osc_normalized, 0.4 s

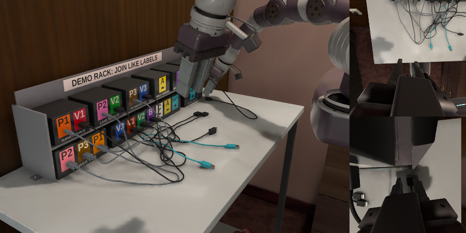R 646 -414 44, 42 5 -91, 12 -99 -1, 32. L 349 292 295, 29 -7 -95, -22 -98 1, 30. Base. Camera 42 852 490, 48 -79 -38, -85 -52 1

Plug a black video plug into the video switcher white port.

[-0.031, -0.034, -0.070, 0.001, 0.002, 0.014, 0.32, 0.000, 0.000, 0.000, 0.000, 0.000, 0.000, 0.36, 0.000, 0.000, 0.000]
